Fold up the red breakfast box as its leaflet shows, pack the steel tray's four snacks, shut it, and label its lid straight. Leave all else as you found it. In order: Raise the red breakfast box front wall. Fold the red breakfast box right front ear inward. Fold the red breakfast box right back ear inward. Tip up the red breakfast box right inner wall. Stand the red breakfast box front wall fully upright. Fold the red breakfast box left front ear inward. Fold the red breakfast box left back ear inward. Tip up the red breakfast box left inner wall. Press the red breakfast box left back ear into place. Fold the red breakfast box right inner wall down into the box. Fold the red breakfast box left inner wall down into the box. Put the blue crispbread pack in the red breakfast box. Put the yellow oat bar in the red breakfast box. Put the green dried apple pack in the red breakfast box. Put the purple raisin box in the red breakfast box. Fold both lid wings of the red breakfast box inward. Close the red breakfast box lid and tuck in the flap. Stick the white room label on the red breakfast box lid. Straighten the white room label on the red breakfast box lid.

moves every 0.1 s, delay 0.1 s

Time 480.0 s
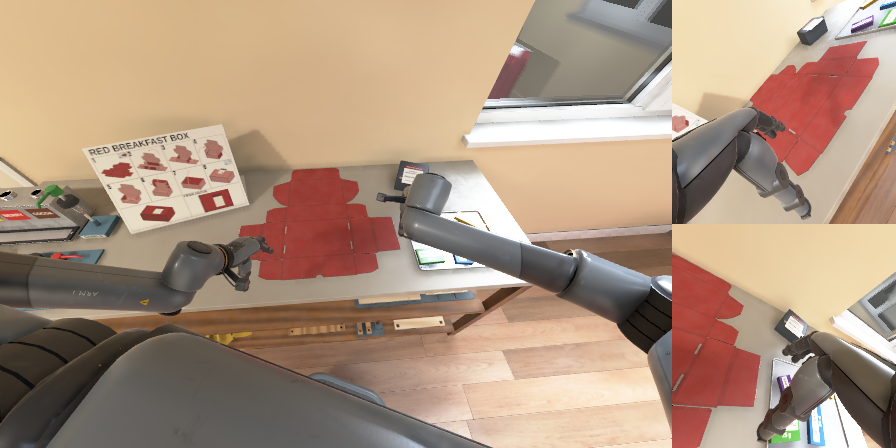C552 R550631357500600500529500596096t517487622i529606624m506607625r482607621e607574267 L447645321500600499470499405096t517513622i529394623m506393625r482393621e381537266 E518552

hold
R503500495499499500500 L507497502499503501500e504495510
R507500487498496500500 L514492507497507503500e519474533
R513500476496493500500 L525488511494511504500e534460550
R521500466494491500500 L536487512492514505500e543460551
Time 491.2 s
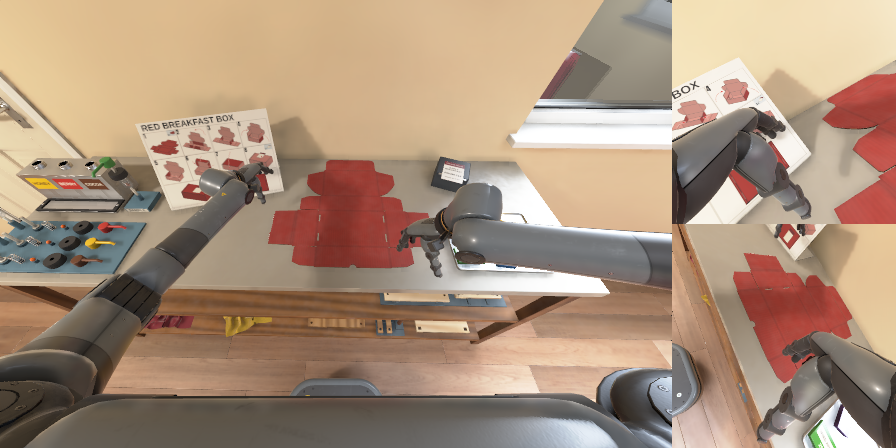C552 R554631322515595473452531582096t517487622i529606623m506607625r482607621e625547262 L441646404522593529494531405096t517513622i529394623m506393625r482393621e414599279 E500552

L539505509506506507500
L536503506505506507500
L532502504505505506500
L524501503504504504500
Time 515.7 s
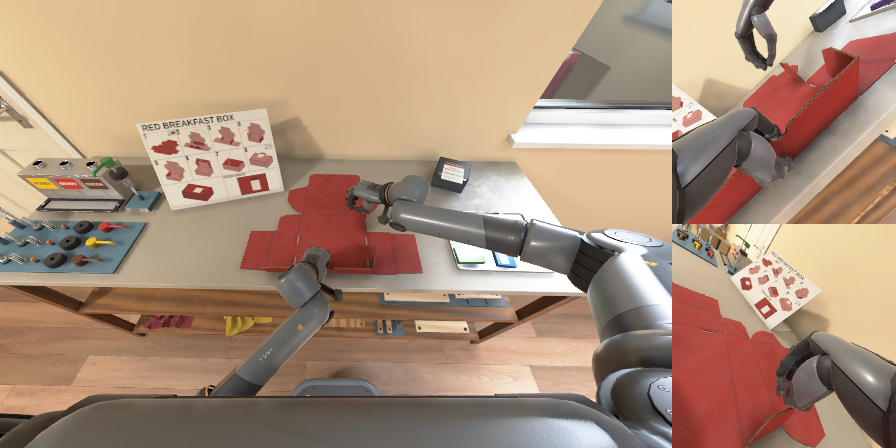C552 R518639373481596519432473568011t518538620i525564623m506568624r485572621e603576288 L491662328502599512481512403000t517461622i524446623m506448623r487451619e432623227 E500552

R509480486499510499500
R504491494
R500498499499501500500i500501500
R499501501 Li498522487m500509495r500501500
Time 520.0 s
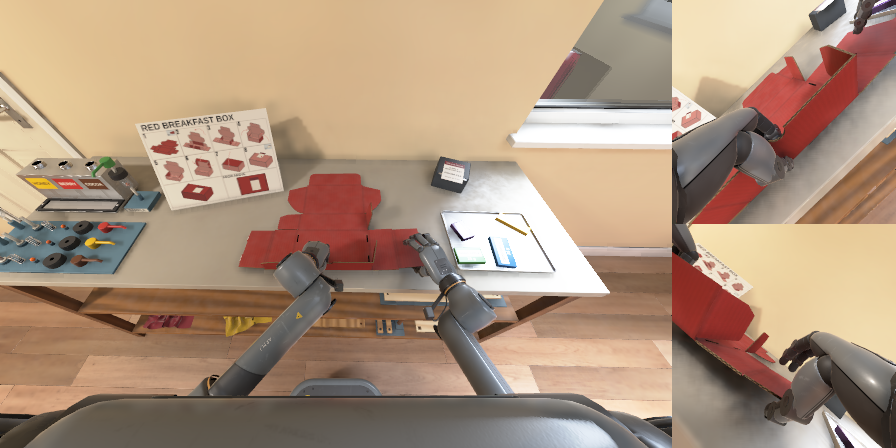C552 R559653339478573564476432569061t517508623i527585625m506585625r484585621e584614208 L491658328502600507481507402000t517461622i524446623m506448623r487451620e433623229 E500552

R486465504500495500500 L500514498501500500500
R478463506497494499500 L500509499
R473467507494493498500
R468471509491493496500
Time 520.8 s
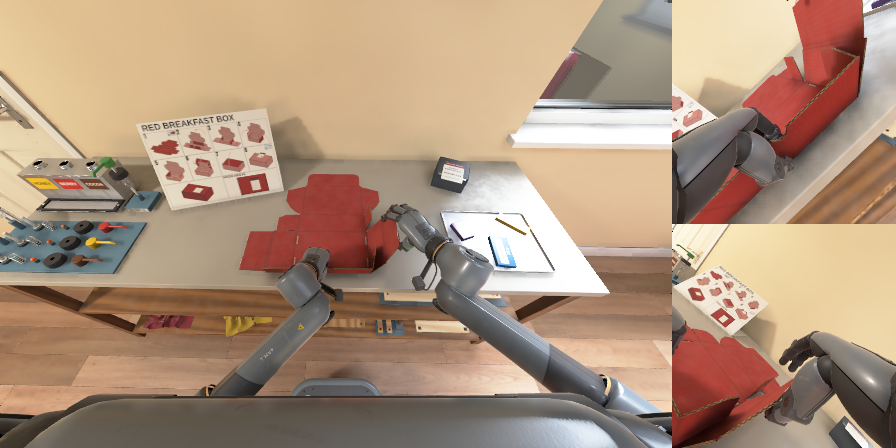C552 R538628343475584549462445574060t516508623i527584625m506584625r484584621e614597232 L491662328502599512482512402000t517461622i524446623m506448623r487451620e432623228 E500552

R489483505495496497500t501514499i499493500m500496499r500497500 L499502499t500501500i500499500m500499500r500499500
R492480505496495498500t502527497i499486499m500492499e512471528 L499499499499500500500t500501500i500499500m500499500r500498500
R491477506496494498500t502529494i499483498m500490499r500497500 L499495499501500500500
R492480506496494498500t500493501i500503500m500500501 L500487496503500499500t500500499i500499500m500499500r500498500
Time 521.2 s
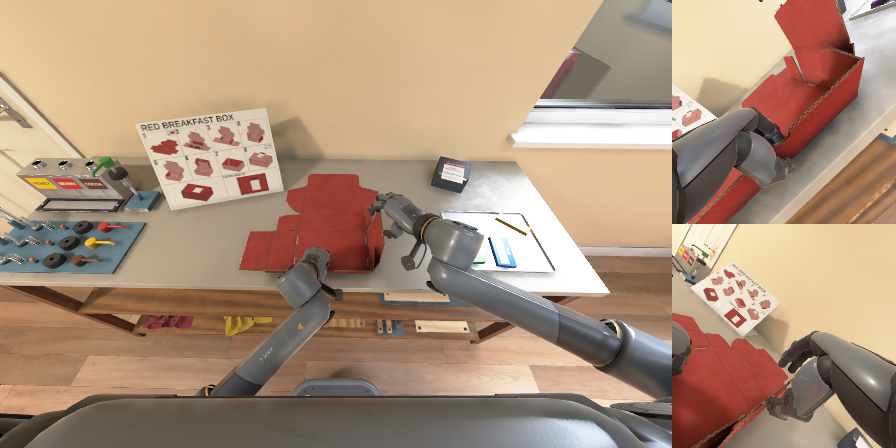C552 R530621345478589539455455577042t517520623i526577625m506580624r484582621e620585249 L491661327502599511482511402001t517463622i524444623m506447623r487451620e431622227 E500552

R492486503497496499500t499484502i501507501m500502501r500498500 L500480493506500498500t500502500i500498500m500497500r500497500
R491497495498501499500t499480503i501510501m500504501r500499500 L499475490508500498500t500508501i501491501m500488501r499488501
R488508488498505499500t500494500i500501500m500499500r500498500 L500472488508500498500t499506501i501494501m500492501r499491501
R483517482497508499500t500497500i500501500m500501500r500499500 L499469488506499499500t500509501i501490501m500489501r499490500
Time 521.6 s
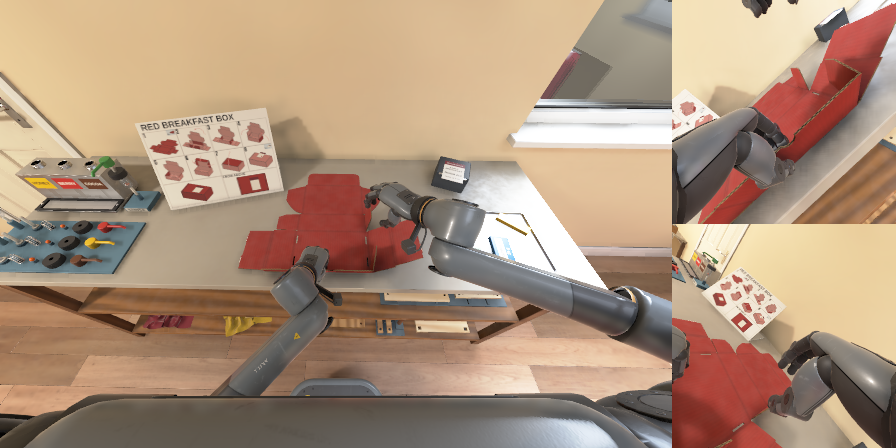C552 R527615345478592533450460577045t517517623i526578625m506579625r484580621e622578256 L491654325504598518482519403007t517466622i525441623m506443623r487446620e430622222 E500552

R478522478496511498500t500499500m500499500 L497471490503499500500t500504501i500496501m500496501r499493500
R475524477496512498500m500501500 L489479491502500500500t500506501i501493501m500493501r499490500
R475524477496512498500t500501500i500499500m500499500r500499500 L479489490503500499500t500502500i500498500m500497500r499494501e480490484
R475524475495512498500i500499500 L465498488505500499500t500506500i500495500m500494500r499493500
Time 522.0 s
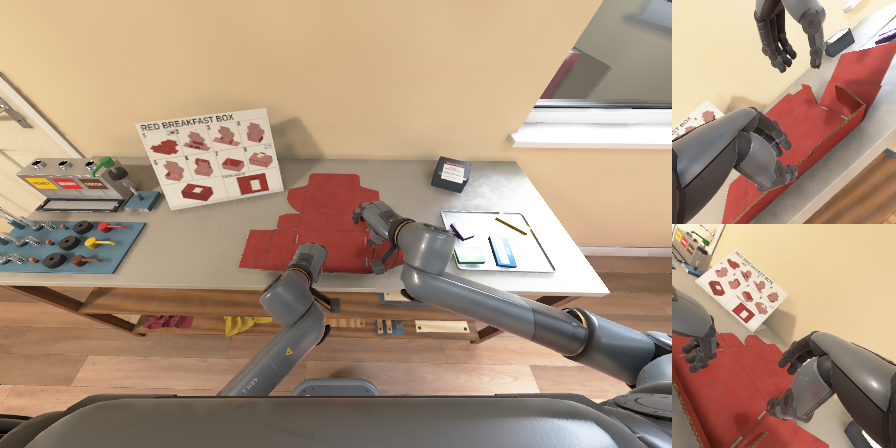C552 R519624337485594531462465586048t517515623i526579625m506579625r485579621e613593255 L489642321504597525483525405024t517474624i525432625m506433625r486434620e428620217 E500552

R476523475495512498500i500499500 L455504487507500499500t500501500i500499500m500499500r500499500
R476523476496512498500t500505500i500498500m500499500e469527497 L450507486508499499500t500506500i501494500m500494500r499494500
R477523477496511498500t500501500i500499500r500499500e469524497 L449508486508499499500t500502500i500499500m500498500r500498500
R482518482497509499500t500504500i500497500m500498500e474519497 L450508487508500499500t500507500i501494500m500493500r499493500
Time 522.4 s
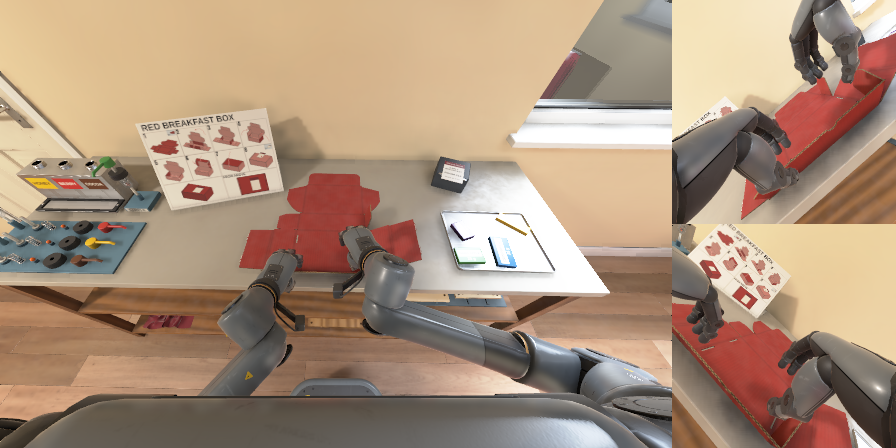C552 R509635326493596527477472593045t517516623i526578625m506578625r485578621e600607253 L471643315506594534484534407032t517478624i526428625m506429625r485429621e416611202 E500552

R487512487498506499500t500499500i500501500m500499500 L453508487507500499500t500502500i500499500m500499500r500499500
R493506494499503499500i500501500 L463506489506499499500t500505500i501495500m500495500r500495500
R499502498499501500500i500501500m500501500 L476504493504499499500
L489502497
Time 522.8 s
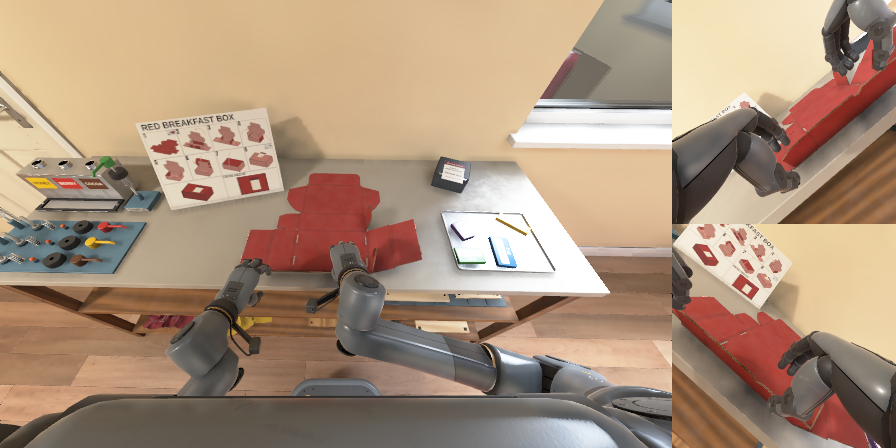C552 R503640320497597524486475596043t517518623i526577625m506576625r485577621e592613252 L452645310508590544485544412042t517482624i526424625m506424625r485424621e413599187 E500552

R501500501 L497501500t500502500
hold
hold
R499508502t500502500i500498500m500498500r500498500
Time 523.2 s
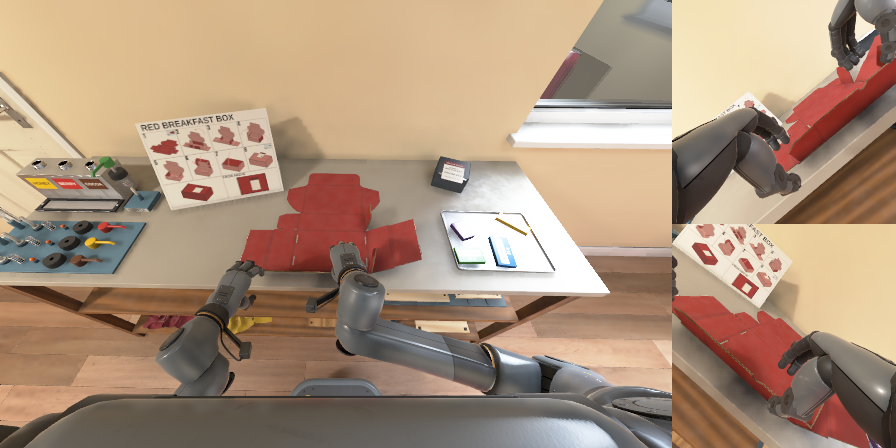C552 R503640320497597524487476596044t517517623i526577625m506577625r485577621e591613252 L449646309508589545485545412047t517485624i526421625m506421625r485421621e414598184 E500552

R498516505t500507500i500496500r500496500
R498520507t500502500i500498500m500498500r500498500
R498520508500501500500t500504500i500497500m500498500r500495500
R499517506499501500500t501516497i499491499m500494499
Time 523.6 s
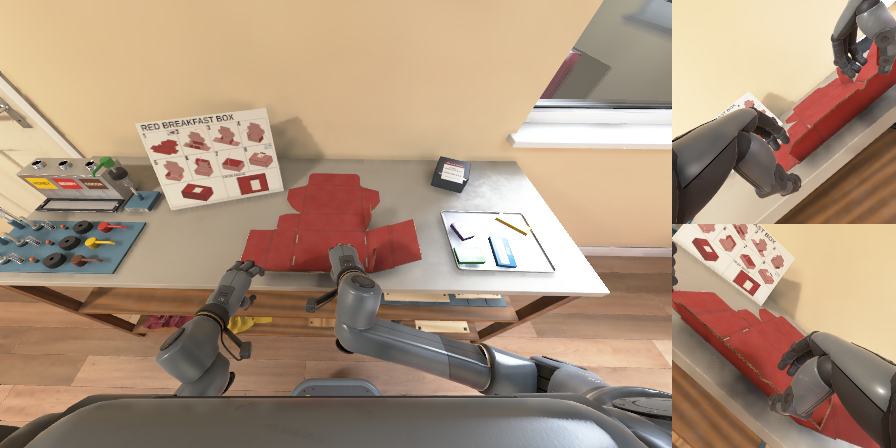C552 R502646322497597524487476596038t517521623i526574625m506575625r485574621e590614252 L449646310507589545486545412048t517485624i526421625m506421625r485421621e414598185 E500552

R499513505498500500500t500503500i500495500m500495500r500495500
R500510505498500500500t500502500i500496500m500495500r500496500
R500509504498500500500t500499501i500497500m500496500r500495500
R500509504498500500500t500501501m500495500
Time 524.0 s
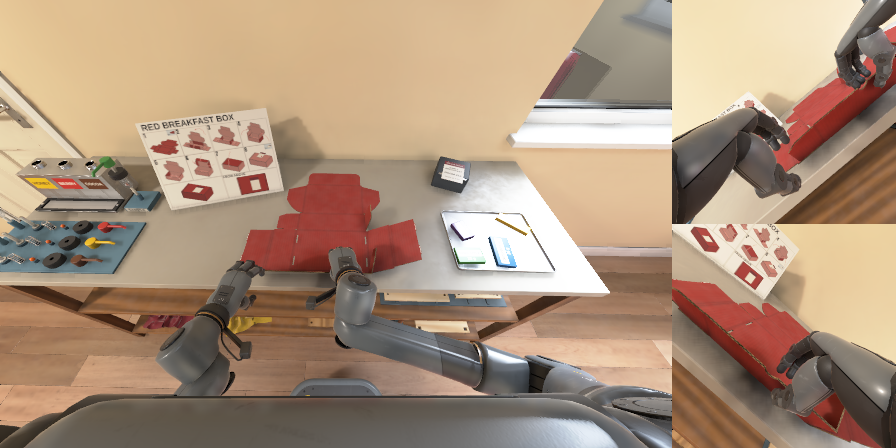C552 R502652324497598521487478597026t517527623i525568624m506570624r485570621e589615252 L449646310507589545486545412048t517485624i526421625m506421625r485421621e414598185 E500552

R500508504498500499500t500502500i500496500m500495500r500495500e499498506
R500508504497500499500t500503500i500496500m500496500
R500507503497500500500t500507498i500497499m500499499r500495500
R500507503497500500500t502519494i499491497m500496498
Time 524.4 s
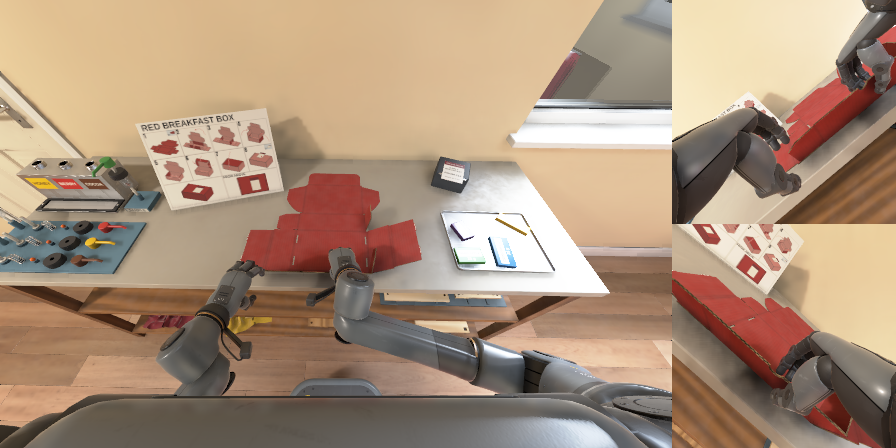C552 R502655326498598519487481597020t517528623i525565624m506565624r486565621e588614254 L449646310507589545486545412048t517485624i526421625m506421625r485421621e415598185 E500552

R500507503498500500500t500502500i500497500m500496500r500495500 L500501500499500500500t500502500i500498500m500498500r500498500
R500507504498500500500t499494502i500500501m500497501 L499508502495500501500
R500507504497500500500t499489503i501506502m500498501r500495500 L499517505490500502500t500502500i500498500m500498500r500498500
R500507504497500499500m500496501r501494500 L498523508486500502500t500503500i500497500m500497500r500497500
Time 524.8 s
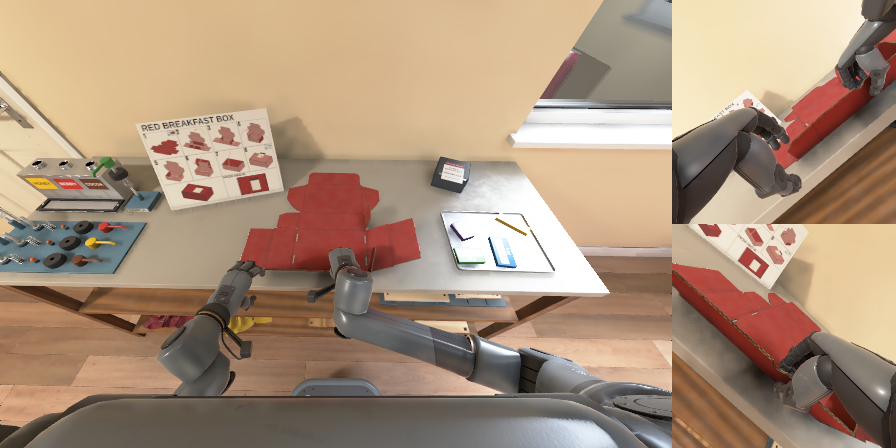C552 R502658327498599515487485598006t518537621i525559623m506561624r486560621e587615255 L449647310507590543486544411049t517486624i527421625m506420625r484420621e412598187 E500552

R500506503497500499500m500496500r501494500 L497523509484501503500m500498500
Rm500495500 L498514515487501503500t500503500i500497500m500497500r500497500
R500502500m500497500 L500503521490500502500i500498500
R500505500t501517495i499491497m500496498r500502500 L504496525493500501500t500502500i500497500m500497500r500498500
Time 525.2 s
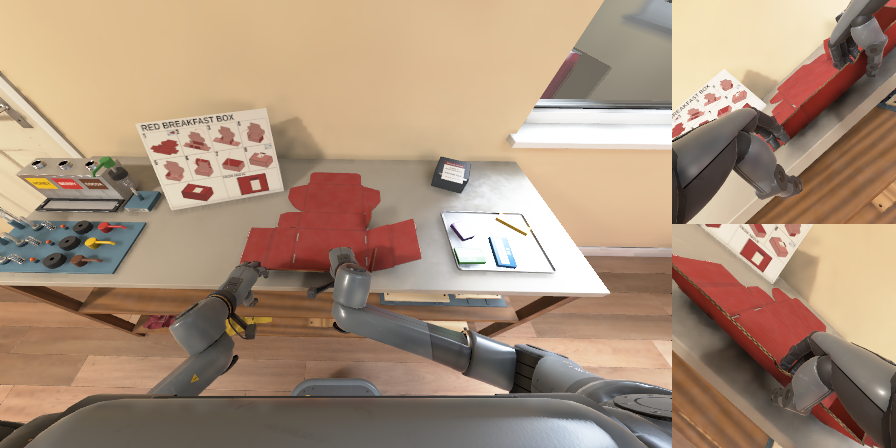C552 R502661328499599510487489599016t517528624i525565625m506557625r487553621e586615256 L448657313504597523483523404055t517489624i527418625m506417624r484417621e399598203 E500552

R500508500t503532488i499483494m500492496 L508493528495500501500e491506540
R500507499t505539481i498478491m500489494 L513493527497502501500i500497500
Rt504527487m500490495 L517493524498505500500
Ri498481492m500489495 L521493521499508500500
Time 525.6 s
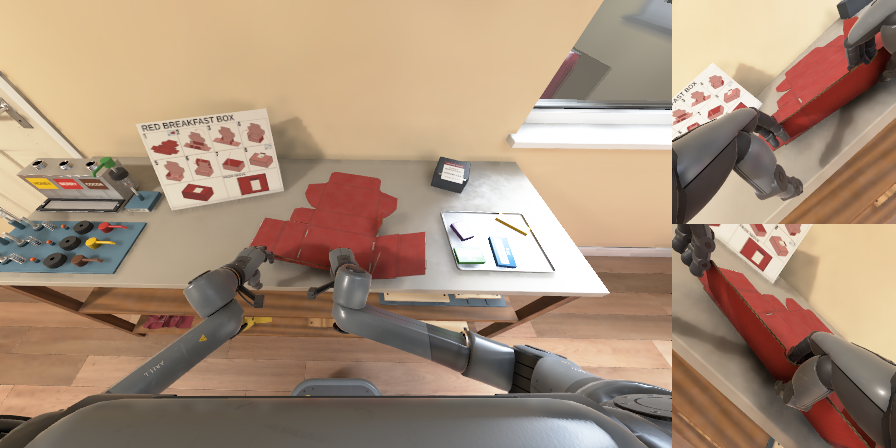C552 R502662329499599511487489599000t518542620i525559623m506554623r487554621e586615256 L451655324502599515482515403060t516491624i527415625m506415624r484415621e394601220 E500552

Ri498479491r500499499 L524495516499512500500i500501500
Rt503523488m500489494 L527497508500515500500i500499500
L528499501500516500500
L524502494500514500500m500501500
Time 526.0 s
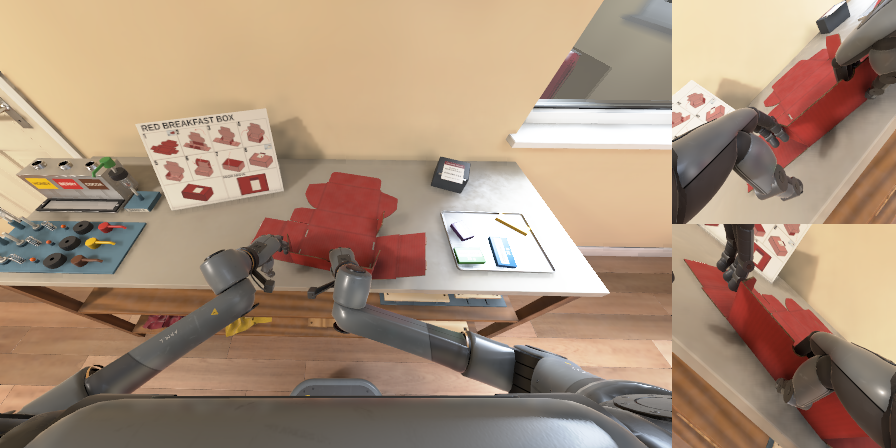C552 R502662329499599511488489599000t518543620i525560623m506553623r487554621e586615256 L461653331504599513467514407059t516491624i527417625m506414624r484415621e394602233 E500552

L520503490500512499500
L515504489500509499500
L510503492500507500500
L502498502499502500500
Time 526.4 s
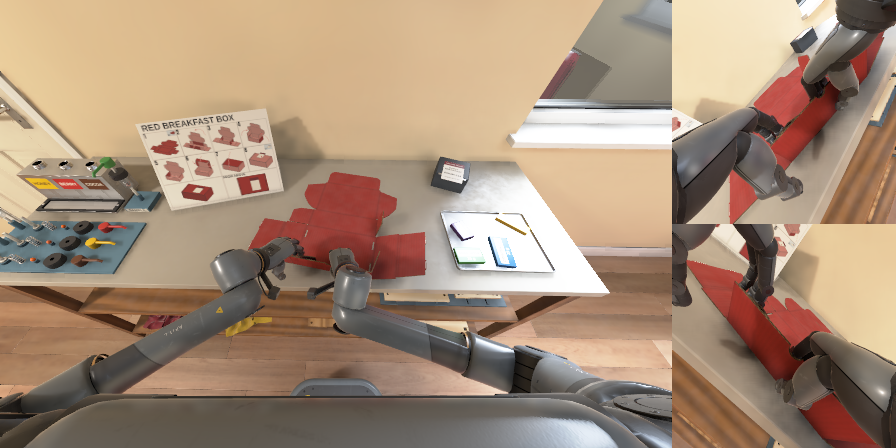C552 R502662329499599511488488599000t518543620i525559623m506553623r487554620e585615256 L469654328507599512451514414060t516491624i527414625m506415624r484415621e392600237 E500552

L494491513498498501500
L487484520498497501500i500502500
L483479521
L480471515500504499500
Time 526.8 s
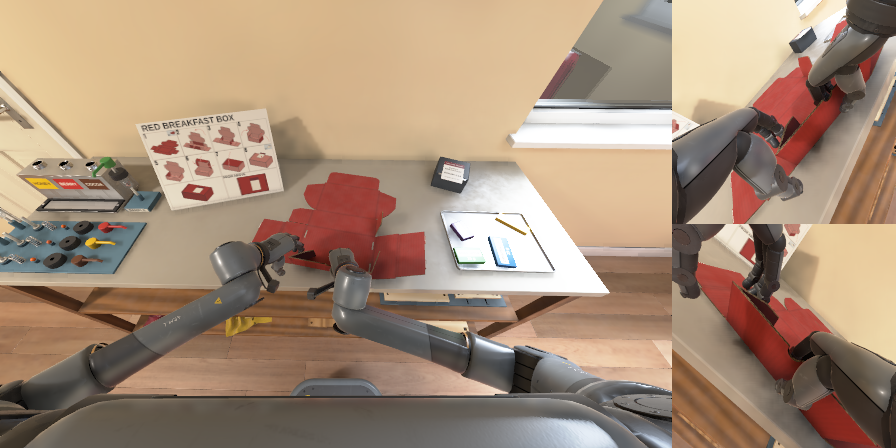C552 R502662329499599511487488599000t518542620i525559623m506553623r487554620e585615256 L467650332506599511451512414060t516491624i527414625m506415624r484415621e391598241 E500552

L480466511502510498500t500499500i500502500m500501500r500501500
L482471517504512497500t501496500i500502500
L485479527506513495500t500498500m500502500r500502500
L488486539507513493500t500494500i500503500m500502500r500502500
